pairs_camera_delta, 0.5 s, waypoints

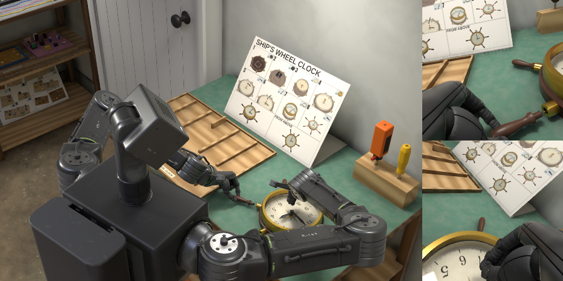R 232 177 1678, -19 71 67, 34 -60 73, 0, tips 14 41 103, 20 45 105, 5 36 102, -9 37 47, -18 35 42. L 75 170 1757, 42 83 37, -48 55 -68, 4, tips 14 -27 104, 13 -50 106, 6 -37 54, -8 -36 49, -18 -34 44. Base. Camera 2054, -1 -78 -63

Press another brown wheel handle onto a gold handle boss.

R: position x=+0 y=+7 z=+5 rotation rx=-0.5 ry=-0.1 rz=+0.0 grip=+1 thumb thumb_x=+0 thumb_y=+13 thumb_z=-5 index index_x=-1 index_y=-7 index_z=-3 middle middle_x=+0 middle_y=-1 middle_z=+0 ring ring_x=+0 ring_y=+0 ring_z=+0 little little_x=+0 little_y=+0 little_z=+0 | L: position x=+1 y=+0 z=+3 rotation rx=-0.1 ry=+0.1 rz=+0.1 grip=-4 thumb thumb_x=+0 thumb_y=-4 thumb_z=-1 index index_x=+1 index_y=+5 index_z=-2 middle middle_x=+0 middle_y=+0 middle_z=+3 ring ring_x=+0 ring_y=+1 ring_z=+2 little little_x=+1 little_y=+0 little_z=+1
